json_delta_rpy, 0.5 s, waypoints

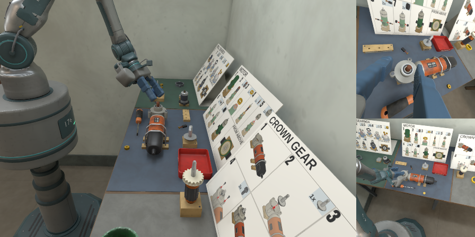R 530 35 131, 56 -44 -70, -51 -85 13, 53. Base. Camera 586 -845 513, 6 87 -48, 100 -4 4

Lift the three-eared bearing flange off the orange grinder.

{"arm": {"position": {"x": 16.9, "y": -15.2, "z": -34.3}, "rotation": {"roll": 0.3, "pitch": -0.1, "yaw": 0.0}}, "base": {"forward": 0.1, "left": -0.3, "turn_left": 0.0}}
